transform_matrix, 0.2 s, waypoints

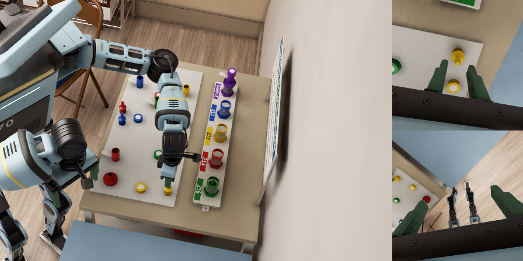R 495 -62 426, 0 0 -100, 0 -100 0, 110. L 494 315 91, 0 0 -100, 54 -84 0, 34. Base. Camera 1117 -453 1534, -38 53 -76, 73 68 11
right matrix: 1.000 0.000 0.000 0.495 0.000 -1.000 0.001 -0.062 0.000 -0.001 -1.000 0.426; gripper: 0.110
left matrix: 0.844 0.536 0.003 0.494 0.536 -0.844 0.002 0.315 0.004 0.000 -1.000 0.091; gripper: 0.034
base: 0.000 0.000 0.000

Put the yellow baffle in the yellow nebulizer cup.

left matrix: 0.844 0.536 0.002 0.494 0.536 -0.844 0.002 0.315 0.003 -0.001 -1.000 0.075
